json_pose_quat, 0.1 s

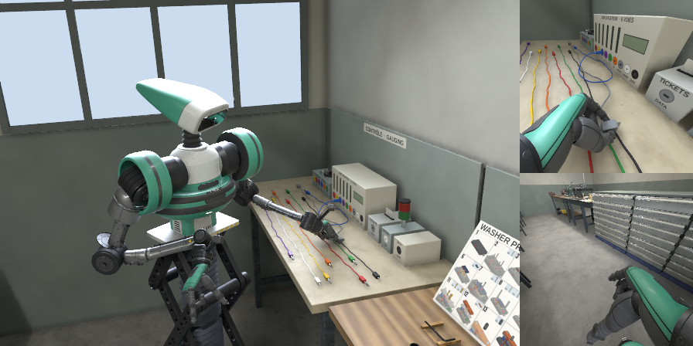R 277 -196 91, 60 0 -80, -1 -100 -1, 72, tips 15 -12 123, 15 106 124, 6 43 74, -10 40 66, -22 39 60. L 225 546 16, 45 46 -76, 71 -70 0, 6, tips 15 -32 124, 15 -63 125, 7 -44 67, -10 -42 59, -22 -41 53. Base. Camera 1170 -859 850, -67 68 -30, 72 69 -5
{"right": {"position": [0.277, -0.196, 0.091], "rotation": [0.003, -0.950, 0.005, -0.314], "gripper": 0.072, "thumb": [0.015, -0.012, 0.123], "index": [0.015, 0.106, 0.124], "middle": [0.006, 0.043, 0.074], "ring": [-0.010, 0.040, 0.066], "little": [-0.022, 0.039, 0.060]}, "left": {"position": [0.225, 0.546, 0.016], "rotation": [0.135, -0.866, -0.362, -0.317], "gripper": 0.006, "thumb": [0.015, -0.032, 0.124], "index": [0.015, -0.063, 0.125], "middle": [0.007, -0.044, 0.067], "ring": [-0.010, -0.042, 0.059], "little": [-0.022, -0.041, 0.053]}, "base": [0.000, 0.000, 0.000]}

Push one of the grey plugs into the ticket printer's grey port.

{"right": {"gripper": 0.071, "index": [0.016, 0.106, 0.124], "little": [-0.021, 0.039, 0.060]}, "left": {"position": [0.225, 0.546, 0.015], "rotation": [0.134, -0.866, -0.362, -0.316], "gripper": 0.016, "thumb": [0.015, -0.025, 0.124], "index": [0.015, -0.069, 0.125], "middle": [0.007, -0.043, 0.074], "ring": [-0.010, -0.041, 0.063], "little": [-0.021, -0.040, 0.058]}}
